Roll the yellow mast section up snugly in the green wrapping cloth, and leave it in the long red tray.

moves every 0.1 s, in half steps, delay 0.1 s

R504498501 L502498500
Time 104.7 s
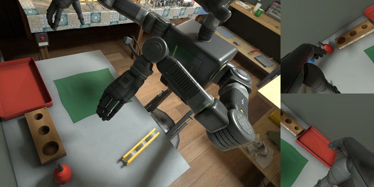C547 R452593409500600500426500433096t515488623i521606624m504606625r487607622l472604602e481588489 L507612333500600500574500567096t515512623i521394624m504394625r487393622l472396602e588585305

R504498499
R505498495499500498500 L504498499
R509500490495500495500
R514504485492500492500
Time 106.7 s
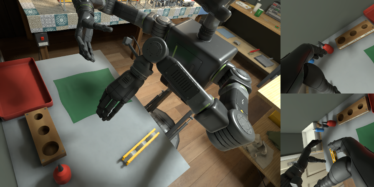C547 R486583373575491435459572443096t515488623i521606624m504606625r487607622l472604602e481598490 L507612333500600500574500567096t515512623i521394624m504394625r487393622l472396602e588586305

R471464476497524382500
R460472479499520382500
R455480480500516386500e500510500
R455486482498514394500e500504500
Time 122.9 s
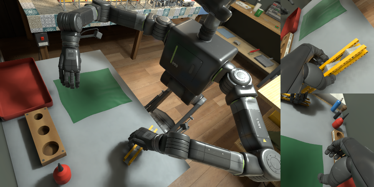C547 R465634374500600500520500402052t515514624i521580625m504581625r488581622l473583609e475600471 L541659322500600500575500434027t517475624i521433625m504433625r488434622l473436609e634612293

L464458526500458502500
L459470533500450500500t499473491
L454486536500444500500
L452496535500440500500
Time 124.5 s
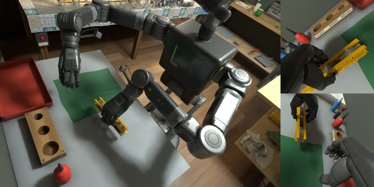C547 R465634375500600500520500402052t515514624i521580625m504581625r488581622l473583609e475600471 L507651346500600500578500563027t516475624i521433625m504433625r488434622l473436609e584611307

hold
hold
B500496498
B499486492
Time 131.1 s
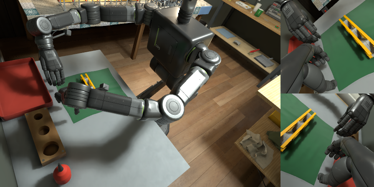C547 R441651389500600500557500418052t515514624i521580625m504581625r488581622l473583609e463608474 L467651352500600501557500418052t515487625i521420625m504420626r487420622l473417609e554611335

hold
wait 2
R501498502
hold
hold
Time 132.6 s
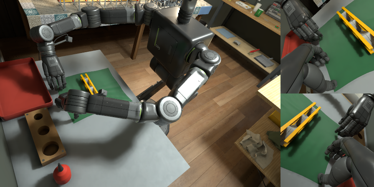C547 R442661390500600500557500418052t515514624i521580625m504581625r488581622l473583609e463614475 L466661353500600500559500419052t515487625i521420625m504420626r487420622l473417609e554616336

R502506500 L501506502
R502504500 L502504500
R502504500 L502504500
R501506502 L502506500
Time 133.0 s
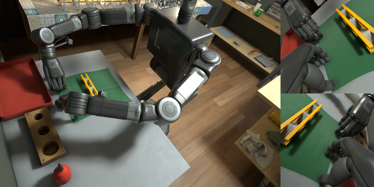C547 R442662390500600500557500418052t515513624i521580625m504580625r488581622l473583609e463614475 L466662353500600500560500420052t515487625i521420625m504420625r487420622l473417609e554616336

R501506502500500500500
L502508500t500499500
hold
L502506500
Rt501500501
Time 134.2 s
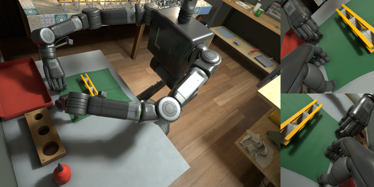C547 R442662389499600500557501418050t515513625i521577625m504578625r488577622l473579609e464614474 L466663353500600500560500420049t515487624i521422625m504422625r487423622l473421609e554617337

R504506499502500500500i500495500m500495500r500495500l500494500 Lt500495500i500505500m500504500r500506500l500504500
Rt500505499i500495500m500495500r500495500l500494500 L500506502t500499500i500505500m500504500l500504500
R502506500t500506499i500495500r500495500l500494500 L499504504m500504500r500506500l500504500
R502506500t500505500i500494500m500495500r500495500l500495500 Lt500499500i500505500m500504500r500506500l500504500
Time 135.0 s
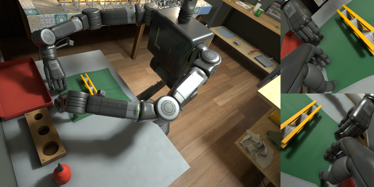C547 R443662388499600500557500418032t515523624i521570626m504570625r488566622l472566609e464614473 L465663354500600501560501420044t515488624i521428626m504430625r487436622l472430609e553617338

R501506502t500504500i500492499m500495500r500495500l500496500 L501506502i500507499m500504500r500506500l500505500
R501508502t500505500i500497499m500495500r500495500l500496500 L501506502m500504500r500506500l500505500
R502506500t500505500m500495500r500495500l500496500 L500506502i500501500m500504500r500506500l500505500
Rt500505500m500494500r500495500l500496500 L500506502m500504500r500506500l500506500
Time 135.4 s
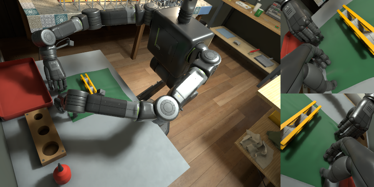C547 R444662387500600500557500418023t515528624i521567626m504565626r488560622l472561609e464614473 L464663355499600500560501420039t515488624i521432625m504434625r487444622l472437609e553617338

R501506502t500505500r500495500l500496500 L501506502i500499500m500504500r500506500l500506500
R502506500t500505500m500500499r500494500l500495500 L500506502m500505500r500506499l500506500
Rt500505500r500494500l500495500 L500506502l500506500
R501506502t500505500m500501500r500494500l500495500 Lt501491500i500501500m500501500r500489500l500495500
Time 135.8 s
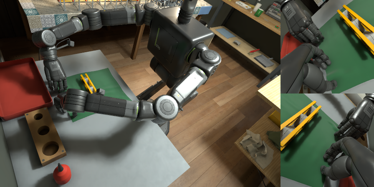C547 R444662387499600500557501418016t515534625i521565625m504563625r488553622l472555609e464614472 L463663356500600500560500420037t515488624i521433625m504437625r487451622l472444609e552617338

R502506500t500506500r500495500l501495500 L502506500t501483498i500505499m500501499r500488500
Rt500506499 Lt502476496i500509498m500504498r500491500l501494500
Ri500498500m500499500r500507500l500503501 Lt502477496i500511498m500505499r500499500l501499500
Rt501513496i500494499m500496499r500511499l500511500 Lt501486497i500510498m500505499r500502500l500502500
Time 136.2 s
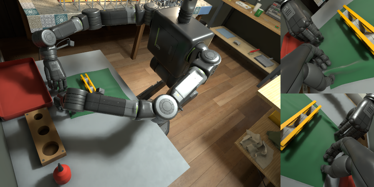C547 R444662387499600501557501418014t515536625i521566625m504564625r487549622l473550609e464614472 L463663357500600500559500420011t516466621i521438624m504441624r487441621l473439610e552617339

Rt502519493i500491498m500494498 Lt500493498i499509498m500505499r500504500l500504500
Rt502518492i500490497r500505500 Lt500495499i499509498m500505499r500505500l500505500
Rt501511496m500496499l500501500 Lm500504500
Rt500505498 Lt500496500i500509498m500504500r500503500l500504500
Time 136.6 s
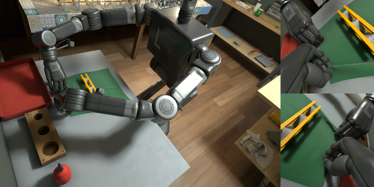C547 R445663386499600500557501418000t516552619i521562625m504558624r487558622l472561609e464614472 L463663357500600501560501420000t517459620i520442624m504446623r487446622l472444610e552617339

Rt499491505i500503501m500498502r500495500l500495500 Lt500496499i500510497r500503500l500503500
Rt499492505m500498502l500495500 Lt500494498i500509498m501505499r500503500l500504500
Rt499494504m500497501r500495500l500495500 Lm501506499r501503500
R501502504t500500501m500501500r500495500l500495500 L505500497t500493498r501503500l500502500
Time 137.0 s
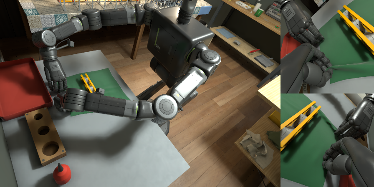C547 R445662386499600500557501418000t515545624i521564625m504557625r487554622l472556609e464614472 L463663356499600500560501420000t516459621i521445624m504447624r487449622l472448610e552617339

R502498507t500503498i500497499m500498499r500501500l500501500 L507496498t500492498i499509497m500506498r500503500l500502500
R504486507t501510495i500493498m500496498 L508486500t500491497i499509497m500507498l500502500
R509474506500500500500t502515493i500490497m500494498 L511474505r500502500
R511466505 L510464509t501490497i500510497m500507498
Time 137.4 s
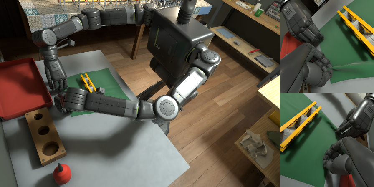C547 R445661387499600501557501418000t516550622i521561624m504555624r487554622l472556609e464614473 L464661356500600500560500420000t516460622i520447625m504449625r487452622l472450610e552616338

R513466507t499492503i500502501m500501501r500499500l500499500 L510464509
R509478504t499495503i500498501m500497501r500495500l500495500 L507478506t501489496i499510496
Rt499493503r500496500l500497500 Lt500487496i499511496m501507497
Rt500496501i500496500m500496500r500498500
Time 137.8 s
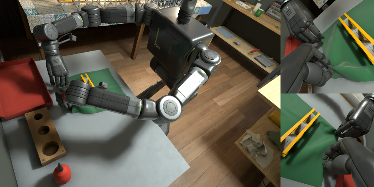C547 R447656388499600501557501418000t515546624i521560625m504553625r487552622l472553609e463612475 L465656358500600500560500420000t517461622i521447625m504451626r488453622l472451610e554614336

R502498500i500495500 L502498500
Ri500495500 Lt500486495i498512496
Ri500495500 Lm501507497
R504494501i500495500 L501494502
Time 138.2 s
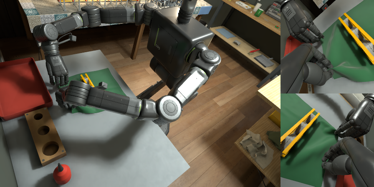C547 R447656388499600501557501418000t515543625i521555626m504551625r487551622l472553609e463612475 L465656357500600500560500420000t516461623i521448626m504451626r488453622l472451610e554614336

R504492499t500508497i499496498m501498499 L503492505t501485494i499512495m500507496
R504490499498500500500t501514495i499494497m501496499 L502490507m500507496
R504492499t501514495 L503492505
Rt500505498i500497499m500499499 L501494502
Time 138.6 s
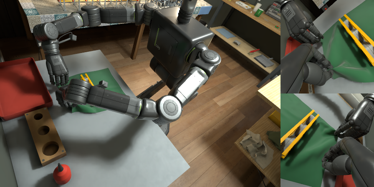C547 R447654387500600500557500418000t515545624i521554625m504550626r487551622l472553609e463612475 L465654358500600500560500420000t516461623i521449626m504452626r488453622l472451610e554614336

R502496500t500503499i500498499m500499499
Rt500502499
hold
Ri500498500m500499500
Rt500495501i500505501m500507501r500507501l499507501
Rt500481501i500514500m499518501r500518501l499518502
Rt500476501i501526500m500528500r500522500l500527500
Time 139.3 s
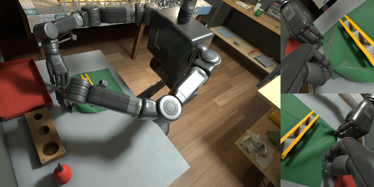C547 R447654387500600500557500418000t515543624i521555626m504552626r487552622l472554610e463612475 L465654358500600500560500420000t516461623i521449626m504452626r488453622l472451610e554614336

Rt500475499i500519499r500522499l501521499
Rt500484499i499512499m500513499
Rl501505499
Ri500502500
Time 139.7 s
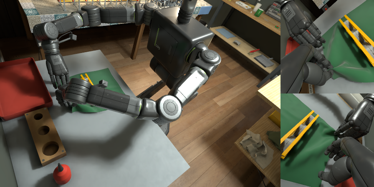C547 R447654387500600500557500418047t515516624i521579625m504579626r487578622l472581610e463612475 L465654358500600500560500420000t516461623i521449626m504452626r488453622l472451610e554614336

Rr500501500
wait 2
R500496502
R495492503
R490488506
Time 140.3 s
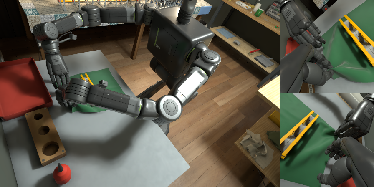C547 R447654388500600500557500418052t515513624i521580625m504580625r487581622l472583609e463612475 L465654358500600500560500420000t516461623i521449626m504452626r488453622l472451610e554614336

R487486509500502498500
R485484511
R483484510500502500500
R488488507
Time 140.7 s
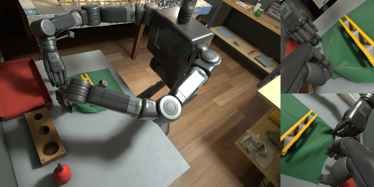C547 R443651389501600500556500417052t515513624i521580625m504580625r487581622l472583609e463610475 L465654358500600500560500420000t516461623i521449626m504452626r488453622l472451610e554614336

R493492504500502500500
hold
R502496500
hold
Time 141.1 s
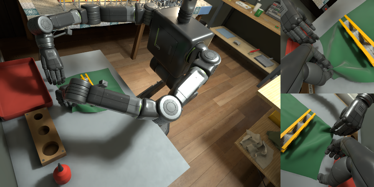C547 R442650390501600500555500417052t515513624i521580625m504580625r487581622l472583609e462609475 L465654358500600500560500420000t516461623i521449626m504452626r488453622l472451610e554614336

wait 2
R504500501
R506510501500498500500
R508520500
R511532497500496502500
R514538495500494502500
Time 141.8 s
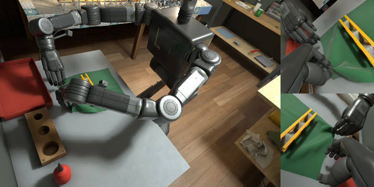C547 R442653390501600500556500417053t515513624i521580625m504580625r487581622l472583609e463611475 L465654358500600500560500420000t516461623i521449626m504452626r488453622l472451610e554614336

R514536495
R511528497500496500500
R506516500
R502508500
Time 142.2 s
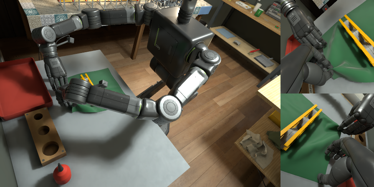C547 R445660389500600500559500419053t515513624i521580625m504580625r487581622l472583609e464615474 L465654358500600500560500420000t516461623i521449626m504452626r488453622l472451610e554614336

R502504500
R502504500
R502504500
R502504500
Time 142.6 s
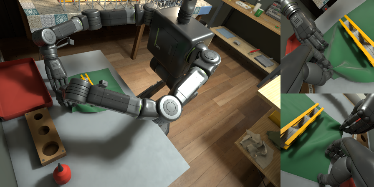C547 R445662389500600500559500420052t515513624i521580625m504580625r487581622l472583609e464616474 L465654358500600500560500420000t516461623i521448626m504452626r488453622l472451610e554614336

R501504502
R501506502t500501500
hold
hold
hold
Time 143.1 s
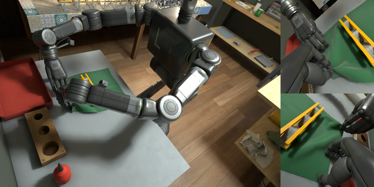C547 R445663389500600500559500420053t515513624i521580625m504580625r487581622l472583609e464616474 L465654358500600500560500420000t516461623i521448626m504452626r488453622l472451610e554614336

Rt500506500i500495500m500495500r500495500l500495500
R502504499502500500500
R504504499i500495500r500495500l500495500
R504506499t499500500i500495500m500495500r500495500l500495500
R504504499t500499500i500495500r500495500l500495500
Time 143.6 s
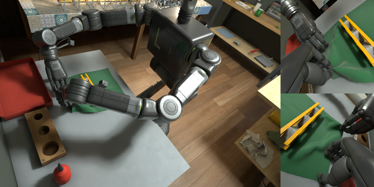C547 R445663388500600500559500420047t515515624i521576625m504577625r487575622l472577609e464616473 L465654358500600500560500420000t516461623i521448626m504452626r488453622l472451610e554614336

R504506499m500496500r500495500l500495500
R502506499i500495500m500496500r500495500l500495500
R502504499i500495500m500496500r500495500l500495500
Ri500495500m500496500r500495500l500495500
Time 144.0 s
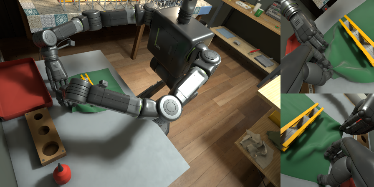C547 R446662387500600500559500420046t515511624i521571626m504573625r487568622l472570609e464616472 L465654358500600500560500420000t516461623i521448626m504452626r488453622l472451610e554614336

R502506500i500494500m500496500r500495500l500495500
R504506501i500494500m500496500r500495500l500495500
R504506499i500494500m500496500r500495500l500495500
Ri500493499m500496500r500495500l500495500
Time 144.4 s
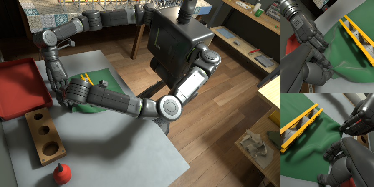C547 R446662386500600500559500420041t515512624i521567626m504568625r487562622l472564609e464616472 L465654358500600500560500420000t516461623i521448626m504452626r488453622l472451610e554614336

R502506500i500493499m500496500r500495500l500495500
R502506500i500498499m500496500r500494500l500494500
R502506500m500495500r500494500l501494500
R502504500m500495500r500494500l501494500
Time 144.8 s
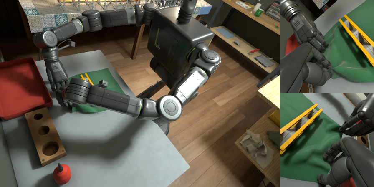C547 R447663386500600500559500420038t515512624i521565625m504564625r487556622l472558609e465616472 L465654358500600500560500420000t516461623i521448626m504452626r488453622l472451610e554614336

R502504500i500501500r500494500l500494500
R502506500t500509500i500499500m500499500r500506500l500504500
Rt501517498i499495499m500498499r500507500l500507500
Rt501524496i499491498m500496498
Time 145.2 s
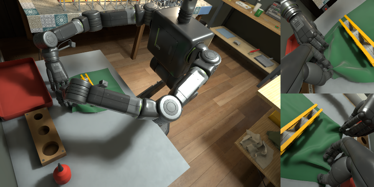C547 R447663385500600500559500420033t515515625i521563625m504562625r487556622l472557609e465616471 L465654358500600500560500420000t516461623i521448626m504452626r488453622l472451610e554614336

Rt501525495i499490497m501494498r500501500l500502500
Ri500492498m501494499r500498500l500498500
R504502501t501511498i500495499m500495500r500496500l500497500
Rt501505499i500496500m500495500r500496500l500496500
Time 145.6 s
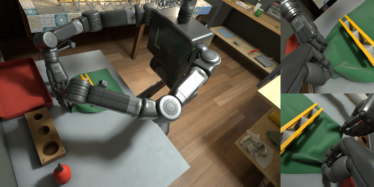C547 R447663385500600500559500420002t516538620i520553622m504556623r487557622l472558609e465616471 L465654358500600500560500420000t516461623i521448626m504452626r488453622l472451610e554614336

Rt500504500i500496500m500496500r500496500l500496500
Rt500506499i500494499m500495499r500496500l500496500
Ri500494498m500495499r500496500l500496500
Rt501508498i500492498m500494499r500496499l500496500
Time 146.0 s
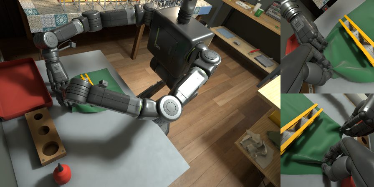C547 R447663385500600500559500420000t516539621i521552624m504552623r487551622l472553610e465616471 L465654358500600500560500420000t516461623i521449626m504452626r488453622l472451610e554614336

R502498500500500500500r500496499
R501496502t501509497i499491498m500495499l501498500
R502494507t501511496i499491497m500495499
R504486507502502500500i499491497
